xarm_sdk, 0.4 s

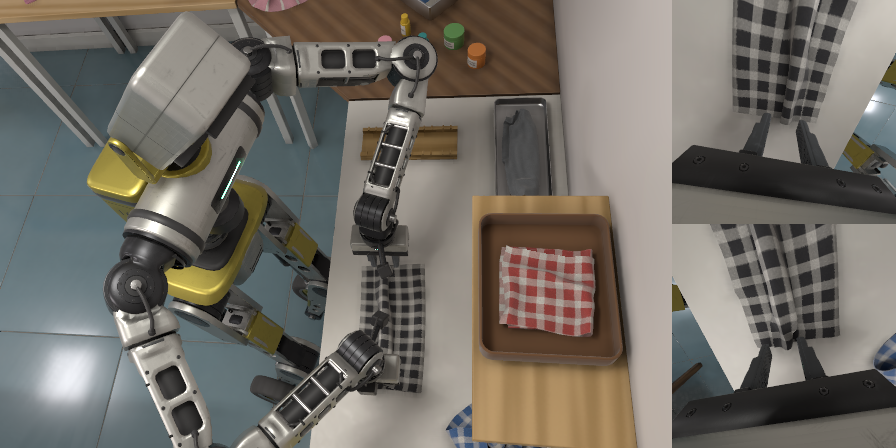R 376 -167 45, 0 3 -100, 97 24 1, 36. L 316 75 46, 1 -3 -100, -97 -25 0, 36. Base. Camera 592 -376 1222, -30 38 -88, 92 34 -17
right.set_servo_cartesian([375.9, -167.2, 45.3, 179.7, -1.9, 104.2])
right.set_gripper_position(281)
left.set_servo_cartesian([315.8, 75.1, 45.6, -180.0, -1.7, -75.7])
left.set_gripper_position(280)
base.move(0.0, 0.0, 0.0)

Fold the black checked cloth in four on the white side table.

right.set_servo_cartesian([375.9, -163.9, 45.3, 179.8, -2.2, 104.2])
left.set_servo_cartesian([317.2, 71.4, 45.5, -179.8, -2.0, -75.7])
